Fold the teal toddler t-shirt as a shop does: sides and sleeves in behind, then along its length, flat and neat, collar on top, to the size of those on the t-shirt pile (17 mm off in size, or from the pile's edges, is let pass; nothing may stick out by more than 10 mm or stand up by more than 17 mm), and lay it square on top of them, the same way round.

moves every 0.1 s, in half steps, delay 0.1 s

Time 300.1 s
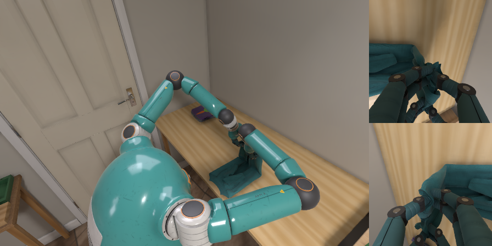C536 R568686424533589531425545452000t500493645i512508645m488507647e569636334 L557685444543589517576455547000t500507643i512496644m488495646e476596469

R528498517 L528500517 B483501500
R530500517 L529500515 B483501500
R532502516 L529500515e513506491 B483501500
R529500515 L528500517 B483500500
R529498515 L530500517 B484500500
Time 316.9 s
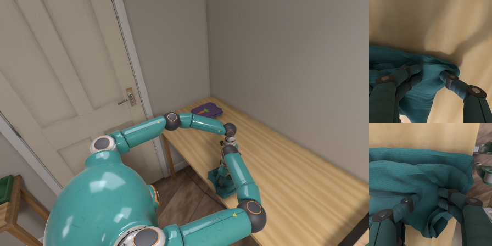C536 R527717410493599512416500446033t500470646i512520646m488520646e532654329 L541718436507599488585500553033t500525645i512475647m488476647e466637443

Rt500504500i500503501m500502501
R506504501
R511504504m500502500 Lm500501500
R513504506
R516504507t500504499 Lt500507502
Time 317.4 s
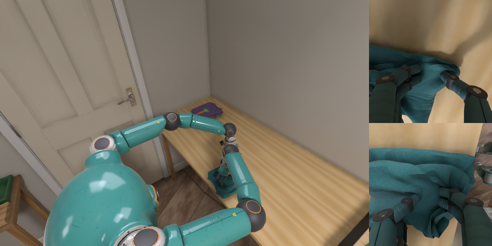C536 R528717411492599512416500446034t500471646i512523647m488522646e532654330 L541718436507599488585500553034t500527645i512475647m488476646e466637443

R516504509 Li500498501
R514504509
R516504507 Lt500505501m500499500
R518502507 Lt500504501
R516502509 Lt500503501
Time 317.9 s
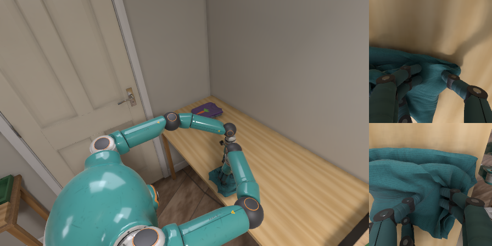C536 R531717412492599511416499446033t500473645i512525647m488522646e531654332 L542718436507599488584500554036t500529646i512475647m488476646e466637443

R516504509 L501506504t500503500
R516504509 Lt500502500m500499500
R516502509
R518502511 Lt500501500m500498500
R516502509
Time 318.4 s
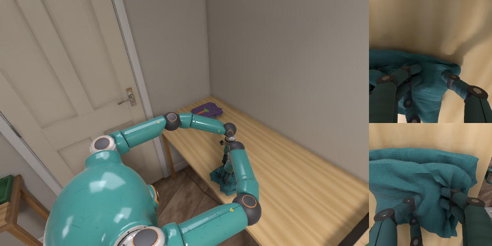C536 R535717414492599511416499446032t500474645i512525647m488523646e530653334 L542718436507599488584500554036t500528646i512475647m488476646e466637443

R511502506 Lt500501500
Lt500501500i500499500
Lt500500501m500499501
hold
Lt500499500
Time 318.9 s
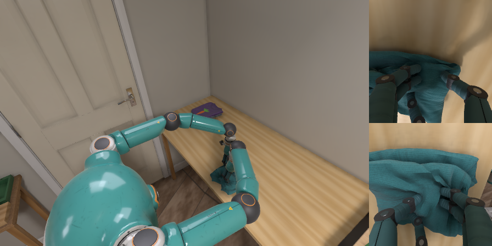C536 R536716415492599511416499446032t500475645i512525647m488523646e529653335 L542718436508599488584500554036t500528646i512474647m488475646e466637443

Lm500498501
hold
Li500500499
Li500501500
hold
hold
hold
hold
hold
hold
hold
Lt500499500
hold
Li500501500m500499500
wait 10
Lt500500499m500498501
Li500502500
hold
Lt500501500
Li500501500
hold
Lt500500501
Lt500503501i500498500m500496501
R504496501t500499500i500499499m500501500 L500500502t500504501i500497500m500495501
R504484501t500498500i500501499m500503500 L500490502i500497500m500494500
R504474501t500497501i500503500m500505501 L498482502t500504500i500497500
R502468500t500497500e506476497 L498474502t500503500i500497500
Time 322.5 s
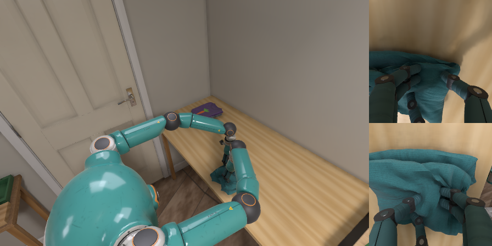C536 R537714415492599511416499446034t500474645i512525646m488524646e530652335 L542716437507599488584500554040t500529646i512473646m488471647e466636444

R503466495m500503500 L498468502t500500499i500499500m500500499
R507466493502500500500 L496466503t500499500m500502500
R509468486 L493468507498500500500t500498500
R513466481 L490466512498500498500m500502500
R515466475500500502500 L487466515
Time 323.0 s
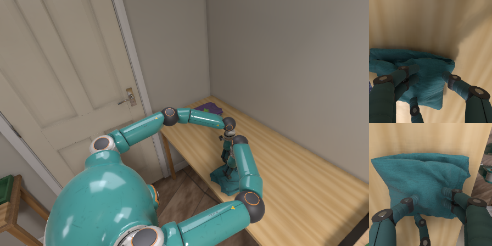C536 R538706413492599512416500446040t500471645i512528647m488528646e532647332 L541709438507599488584500554041t500530645i512472647m488471647e464631446

R519466470 L483466520
R523470463502500502500 L480468522498500500500e479470520
R527474458 L478470525
R530480453 L477474529498500500500
R530484453 L475476529
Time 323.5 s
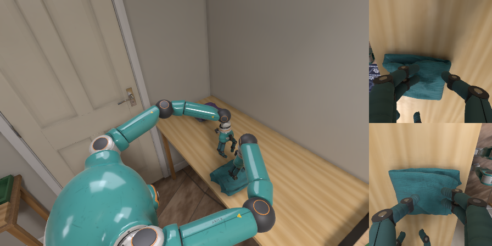C536 R544697404492599514416500446040t500471645i512528647m488528646e536643323 L536699443509599487584500554040t500529645i512472647m488472647e458623452

R530486453500500502500 L475480529498500498500
R528490456 L477484527
R525494461 L480486522
R520498468 L483490520
R512500479e502492481 L488494512
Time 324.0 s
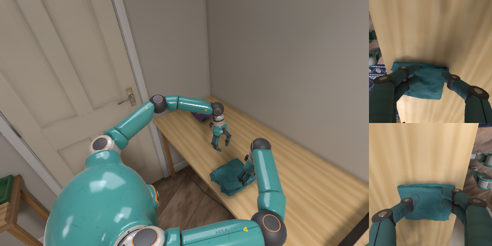C536 R551694392491599514416500446040t500471645i512528647m488528646e538642312 L530694451510598486584500554040t500529645i512472647m488472646e451619459

hold
hold
R500500500
hold
hold
R494502503504500499500 L498502492
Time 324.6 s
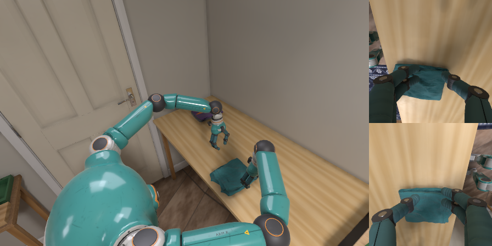C536 R553693389491599514416500446040t500471645i512528647m488528646e539641310 L528693452509599486584500554040t500529645i512472647m488472646e450618460

R489506504506500499500 L497506484
R483508505508500498500 L495508476502500502500
R479508508510500498500 L493508473
R475512509510498498500 L492510469502500502500
R475514509512498498500 L492514469502500502500
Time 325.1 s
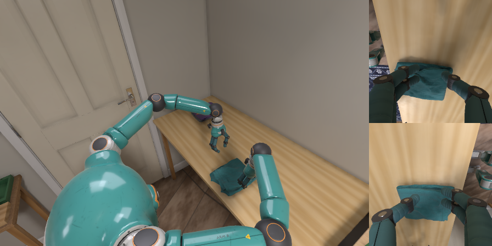C536 R550695391492598520416504446040t500471645i512528647m488528646e539643307 L527695447509599486584500554040t500529645i512472647m488472646e450617459

R473516509514500497500 L492518467502500502500
R473518509514498497500 L493520465502500502500
R471520510514498497500 L493522465505500503500
R473520509514498497500 L491522465
R475522509516498497500 L492526467502500502500
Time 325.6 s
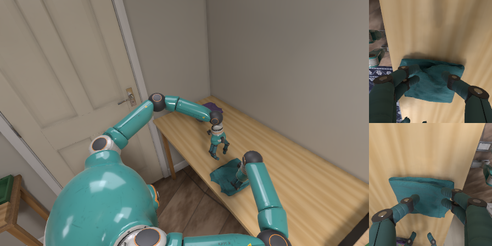C536 R542699394494595531417513446040t500471645i512528647m488528646e539647301 L525700438507599490584500554040t500529645i512472647m488472646e451617457

R476524511516498497500 L492528467504500501500
R476526511516498497500 L494528469505500503500
R478526510514500497500 L494526471
R479526508512500498500 L493528473502500502500
R481526508510498498500 L493528477502500502500
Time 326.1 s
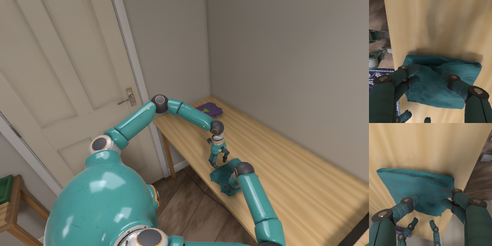C536 R536706397497590544418523448040t500471645i512528647m488528646e538654297 L523707429505600493584500554040t500529645i512472647m488472646e455618454

R485526509 L496528478
R485526509 L496530480
R491522506 L497528486e510508490
R496520501 L497526494
R500518500 L500520498
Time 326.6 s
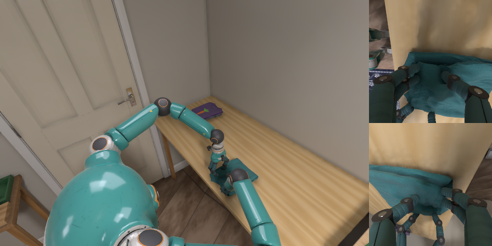C536 R532713399497588548419526448040t500471645i512528647m488528646e536658297 L522715424504600494584500554040t500529645i512472647m488472646e458621452

R500518500 L500520498
L500510500
hold
hold
L500506500
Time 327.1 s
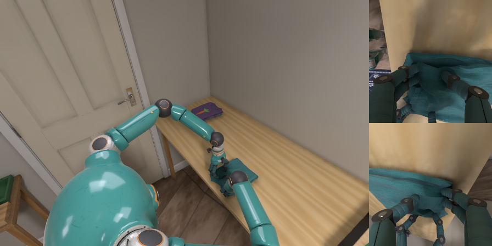C536 R532716399497588548419526448040t500471645i512527647m488528646e536660297 L522718424504600494584500554039t500529645i512472646m488472646e459622451

Ri500501500
R502502500 Lt500501500
hold
R502502500 Li500500501
Lt500501501
hold
Ri500502500
R502502498
R505502495 Li500499500
R507500493
R507500493
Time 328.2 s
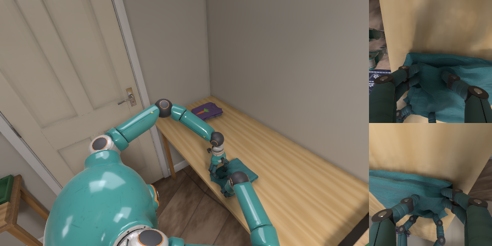C536 R533716398497588548419526448040t500471645i512528646m488528646e536660296 L522718424504600494584500554040t500529646i512472647m488472646e459622451

R505502495
R505502495i500502501
R507500493 Lm500500501
R506500491
R505502495
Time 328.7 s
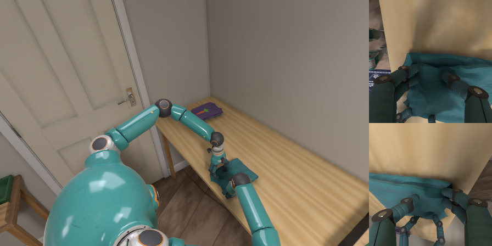C536 R534716396497588548419526448040t500471645i512528647m488528646e536659294 L522718424504600494584500554040t500529646i512472647m488472647e459622451

hold
R502502500
hold
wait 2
R502492502496500501500 Lm500500499
R503484504492502502500 Lt500502500
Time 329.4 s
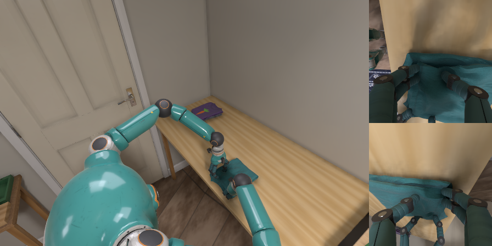C536 R534716395497588548418525448040t500471645i512528647m488528646e536659293 L522718424504600494584500554040t500529646i512472647m488472647e459622451

R503482506490502502500i500501500
R505484505488502502500i500499500
R505490507486502503500
R504498509484502503500 Lt500501500
R502502510482502503500
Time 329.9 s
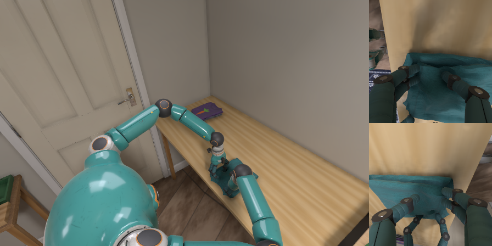C536 R535712397496592538417518447040t500471645i512529647m488528646e537656299 L522718423504600494584500554040t500529645i512472646m488472646e459622451

R502500512482502501500
R501500514482500501500
R499502515482500501500 Li500499501
R500504512482502503500
R502506512482502503500 Lt500501501
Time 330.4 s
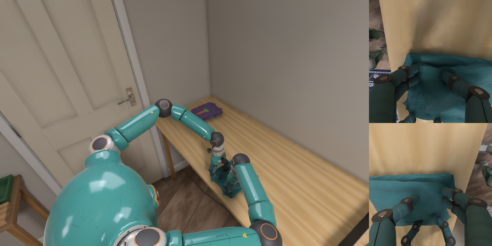C536 R535713399494597521416507446040t500471645i512528647m488528646e537653311 L522718424504600494584500554040t500529645i512472647m488472646e459622451

R502512510486502501500
R501518506490500500500
R501520504494500501500 Lm500499501
R500518502
hold
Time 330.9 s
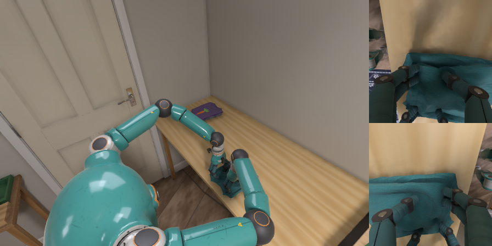C536 R535716401493599512416500446040t500471645i512528647m488528646e535654320 L522718424504600494584500554040t500529646i512472647m488472647e459622451

Lm500501500
R502504500
R502504500
Rt500499501
Ri500500499 L498506500
R497504496 L496506499i500499500
R493504495 L491506496m500500499
R488504492e505494493 L486506492
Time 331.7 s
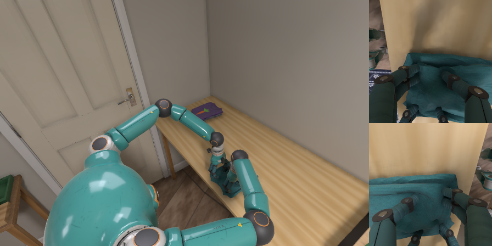C536 R535717401493599512416500446040t500471646i512527646m488528646e535654320 L521718423504600494584500554040t500530646i512472647m488472647e459622451

R486504491i500501501 L484506491i500499500
R484502489t500501500 L482506489t500499500m500499500
R484502489t500502500 L482504491t500498500
R488504492 L484504493m500499501
R491504494t500502499i500501500 L486506492t500497500
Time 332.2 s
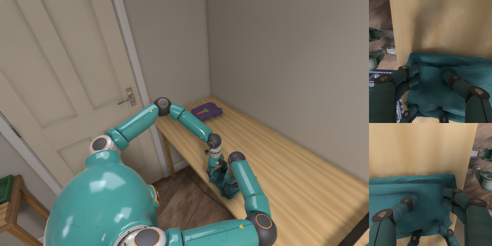C536 R532717399493599512416501446041t500470646i512528646m488528646e536653318 L518718421505600494584499554041t500531646i512473646m488473646e457620452

L491506496t500497499
Rt500502499 Li500498500
Lt500497499
hold
R498502498i500501501
R495502497t500501500 L493504497t500498500
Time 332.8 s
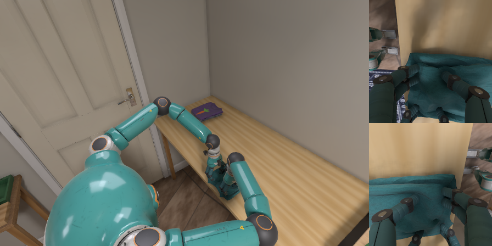C536 R531717398493599512416500446040t500471645i512528646m488528646e536653317 L516718420505600494584499554040t500529645i512472646m488472647e457620452

R493504495 L489504496
R491504494i500501500 L487504494
R488502492 L486504492
R486502491 L484504491i500499501
R484502489 L482504489
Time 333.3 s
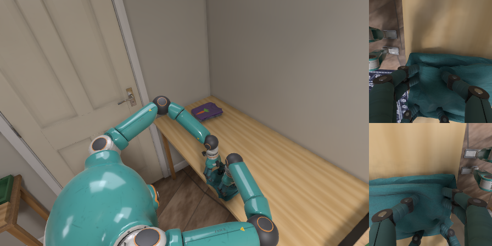C536 R528717397493599512416500446040t500471645i512528647m488528646e536654316 L514718419505600494584499554040t500529645i512472646m488472647e456619453

R484502489 L480504490
R484502489 L480504490
R484502489t500501501 L480506490
R484504489 L480504490
R484504489 L480504490i500500501
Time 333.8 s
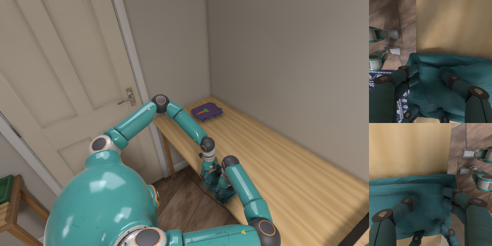C536 R524717394493599512416501446040t500471646i512528647m488528646e536654313 L509718416505600494584499554040t500529645i512472647m488472647e456617453

R484502489 L482504489t500498501i500501500
R486502491 L484504491i500501500e501492496
R486504492 L484504491
R489504494t500501499i500499500 L486504492t500499500
R491502494 L489506494
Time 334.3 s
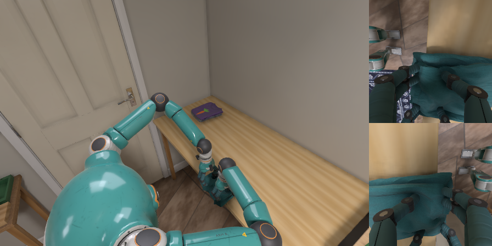C536 R520717391493599512416501446040t500471646i512529647m488528646e537654311 L505718413505600494584499554040t500529646i512472647m488472647e455614453

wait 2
L496504501
hold
Lt500498499
R500500500t500496500i500504500m500504500
R500492500502500500500t500485500i500513500m500513500
R500482498506500497500t500474499i500521500m500521500
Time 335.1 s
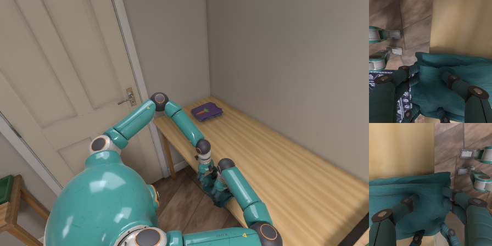C536 R519717391493599512416501446043t500470645i512529647m488529646e537654311 L504718413505600494584499554040t500529645i512472647m488472647e455614453

R499474496507500495500t500464497i500526500m500526500
R499472496509500494500t500475499i500525500m500525500 Lt500499500
R497480496511500494500t500486500
R497488494511498492500t500497501i500509499
R495492495512498489500t500500501
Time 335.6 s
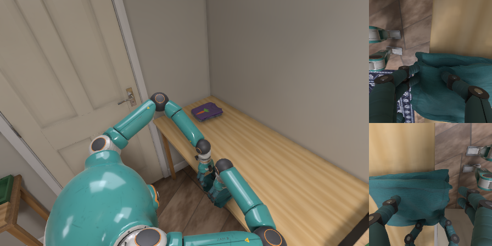C536 R519711390499598520416510447109t500434645i512561647m488561647e538652306 L504718413505600494584499554040t500529645i512472647m488472647e455614453

R495494495514498489500t500501501 L498504500
R493496493516496487500
R493498493518496486500t500501500
R492498491518496486500
R490498492517496484500
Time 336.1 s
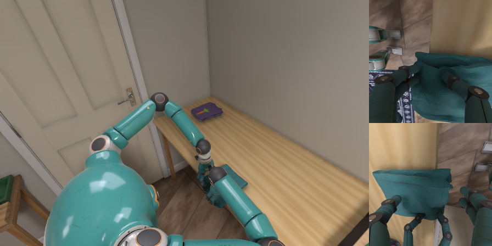C536 R517709388511593536421530447110t500436645i512563647m488562647e538653298 L504718413505600494584499554040t500529645i512472647m488472647e455614453

R490498492517496484500 Lt500500501
R490498490519498484500
R490500490521498484500
R488500490521496484500
R488500490521496484500
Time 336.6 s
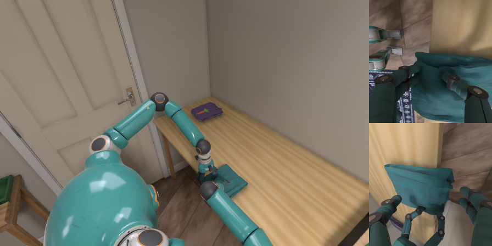C536 R515708386522583551428549452110t500436645i512563646m488563647e537656291 L504718413505600494584499554040t500529646i512472647m488472647e455614453

R490500492521496484500
R490500492521496482500
R490502490521496482500
R490504490521496480500
R490504492519496480500 Lt500500499
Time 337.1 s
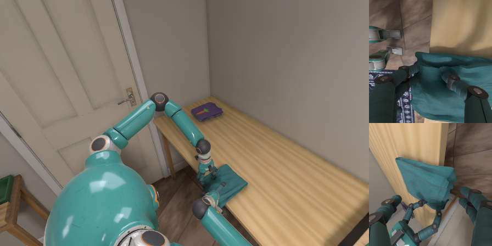C536 R513708384532566567439569461110t500436645i512563646m488563647e533663282 L504718413505600494584499554040t500529646i512472647m488472647e455614453

R490506492518496478500
R492508489518496478500
R492510489516496479500
R492514489516496479500
R492516489516496479500e472530473
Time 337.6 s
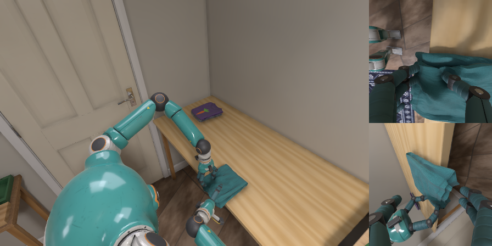C536 R510710381541547578456585471110t500436645i512563646m488563647e527673274 L504718413505600494584499554040t500529645i512472647m488472647e455614453

R492516491516496479500 Lt500499501
R493518493516496479500
R493518493515496481500
R497516494513496481500
R499518496513496481500
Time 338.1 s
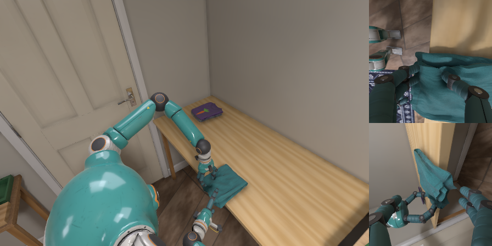C536 R509714379545527585475595483110t500436645i512563646m488563647e519682267 L504718413505600494584499554040t500529646i512472647m488472647e455614453

R497518496513498483500
R498516498511498484500
R502516500509498484500
R502518502509500486500
R503518504510500488500
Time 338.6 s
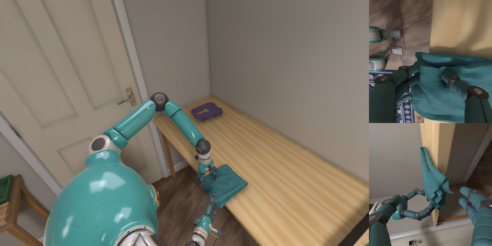C536 R508719379546509588492600494110t500436645i512563646m488563647e512689264 L504718413505600494584499554040t500529646i512472647m488472647e455614453

R505516503508500488500
R504514501506500491500
R502512502505500493500
hold
hold
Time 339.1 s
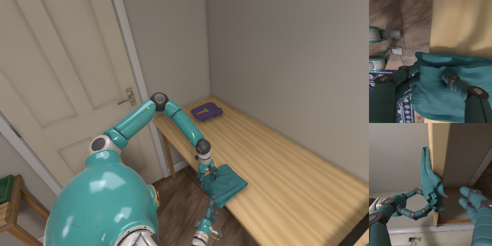C536 R509722379546500589500600500110t500436645i512563646m488563647e510692265 L504718413505600494584499554040t500529646i512472647m488472647e455614453

hold
hold
R502502500500500498500t500501500i500499500m500499500
R500504498t500509500i500490500m500491500
R498504498502500498500t500512500i500488500m500488500
R497506496503500495500t500511500i500488500m500488500
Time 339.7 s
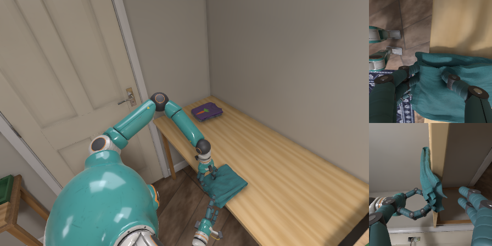C536 R509723379546499589501600500096t500443645i512556647m488556647e510692265 L504718413505600494584499554040t500529646i512472647m488472647e455614453

R497508496503500495500t500507500i500488500m500488500
R497508496505500493500t500504500i500488500m500488500
R497508496505500493500t500504500i500488500m500488500
R497510494505500493500t500506500i500488500m500488500
R497512494505500493500t500508500i500488500m500488500
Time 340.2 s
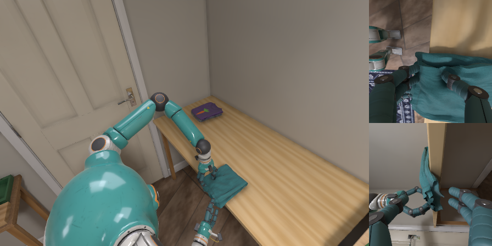C536 R508725378546493589507600505070t500451645i512539646m488539647e508695266 L504718413505600494584499554040t500529646i512472647m488472647e455614453

R497512496504500491500t500509500i500488500m500488500e498508511
R500512498506500491500t500509500i500488500m500488500
R500512498506500491500t500512500i500489500m500489500
R498512498504500491500t500512500i500495500m500495500
R500512498504502491500t500512500i500496500m500496500
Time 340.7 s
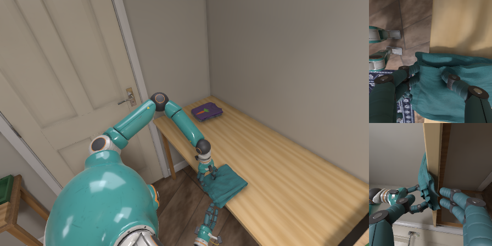C536 R508727377545485588515598509043t500464645i512524647m488524647e507697268 L504718413505600494584499554040t500529646i512472647m488472647e455614453

R502512498506500491500t500512500
R500512500506500491500t500506498i500493498m500492498
R500512502506500491500t500502500i500499500m500499500 Lt500500499
R502512502506500491500t500506499i500496499m500495499
R503510504506500491500t500515496i500491497m500491497
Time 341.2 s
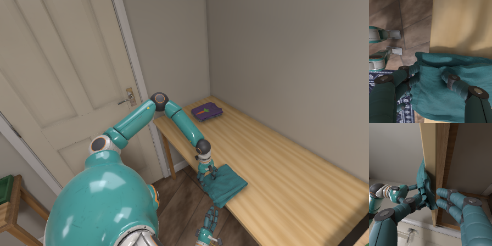C536 R508730377543475587524596515026t500476645i512519646m488519646e505700271 L504718413505600494584499554040t500529645i512472647m488472647e455614453

R503508504504500491500t500501500i500499500m500499500 Lt500500501
R502508502505500493500t500497501i500504501m500504501
R502510502505500493500
R505510503505500493500
R503508504503500493500
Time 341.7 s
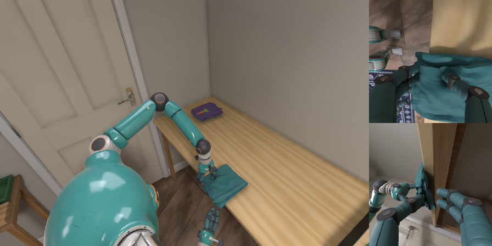C536 R508733377541468585532593520024t500479645i512520646m488519646e503702274 L504718413505600494584499554040t500529645i512472647m488472647e455614453

R502506502503500495500
R502504502503500495500
R503504504
R502502502502500498500
Lt500499500
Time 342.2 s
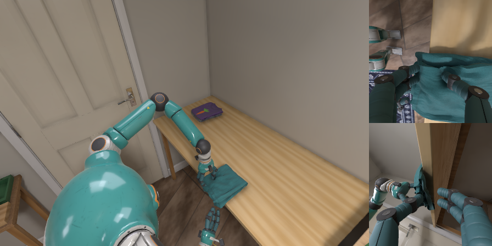C536 R509734378539464584535591522025t500478645i512521646m488520646e502704277 L504718413505600494584499554040t500529646i512472647m488472647e455614453

hold
hold
R501500506
R504500511
R507498515
R507498517
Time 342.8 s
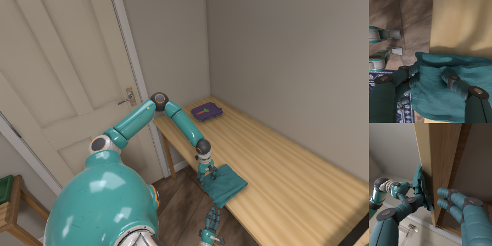C536 R510734380539463584536591523025t500478645i512521646m488520646e502704278 L504718413505600494584499554040t500529645i512472647m488472647e455614453

R508496519
R508494519
R508494519
R507494517
R507494513
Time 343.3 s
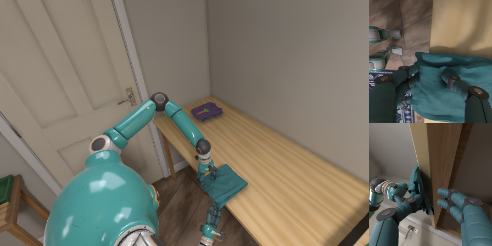C536 R512732385539463584536591523025t500478645i512521646m488520646e503705281 L504718413505600494584499554040t500529645i512472647m488472647e455614453

R504496509
R503498506
hold
R500500500
hold
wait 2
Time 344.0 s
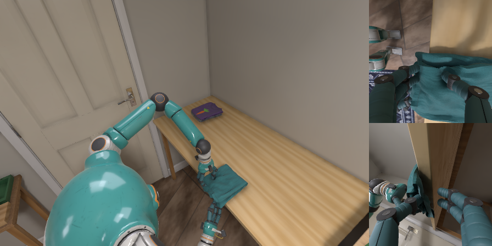C536 R512732386539463584536591523025t500478645i512521646m488520646e504705283 L504718413505600494584499554040t500529645i512472647m488472647e455614453

Rt500504500i500496500m500495500
hold
hold
Rt500504500i500496500m500495500
Rt500504500i500496500m500495500
Ri500496500m500495500
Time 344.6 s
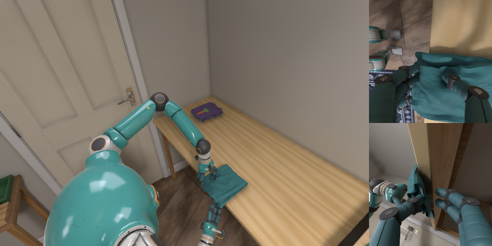C536 R512732386539463584536591523015t500483645i512516646m488515647e504705283 L504718413505600494584499554040t500529645i512472647m488472647e455614453

Rt500504500i500496500m500495500
Rt500504500i500496500m500495500
Ri500496500m500495500
Rt500504500i500496500m500495500
Rt500504500i500496500m500495500
